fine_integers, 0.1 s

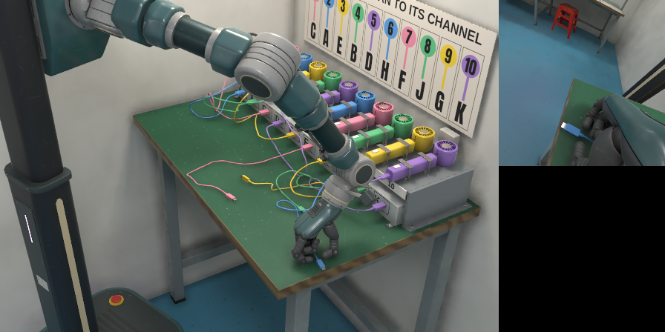R 181 -605 -5, -7 -21 -98, -85 52 -5, 11, tips 17 28 106, 18 64 106, 6 43 74, -10 40 66, -22 39 60. Base. Camera -665 -1125 892, 64 54 -55, 65 -76 0
18060,-60472,-505,14460,-25948,2186,1052,1731,2832,10622,1780,6438,10635,623,4330,7396,-991,4050,6617,-2156,3872,5964,0,0,0

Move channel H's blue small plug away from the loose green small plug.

18206,-60455,-750,14492,-25987,2245,719,1731,3233,10621,1781,6137,10832,618,4340,7387,-994,4061,6580,-2133,3864,5960,16,-11,2
